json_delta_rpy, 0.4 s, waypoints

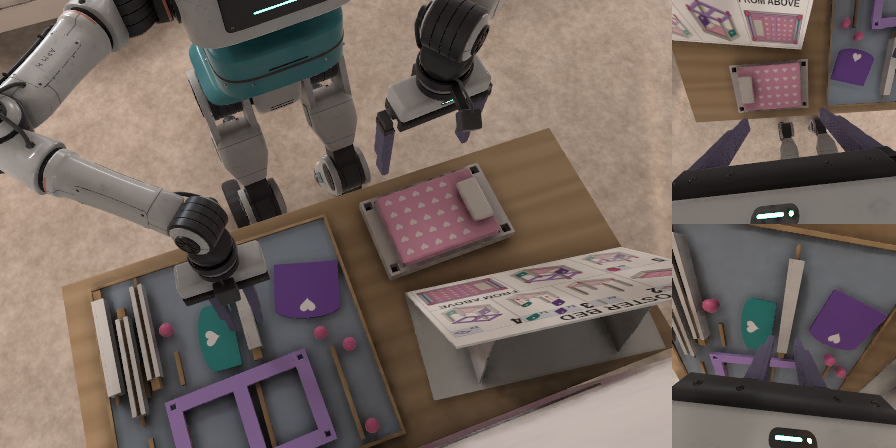R 556 -256 65, 26 -2 -97, 9 100 0, 35. L 471 102 237, 0 0 -100, 0 -100 0, 128. Base. Camera 823 -191 963, -37 15 -92, 41 91 -1

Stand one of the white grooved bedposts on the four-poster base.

{"right": {"position": {"x": 4.0, "y": -0.2, "z": -32.8}}, "left": {"position": {"x": 0.3, "y": -0.1, "z": -0.1}}, "base": {"forward": -0.1, "left": -0.1, "turn_left": 0.0}}
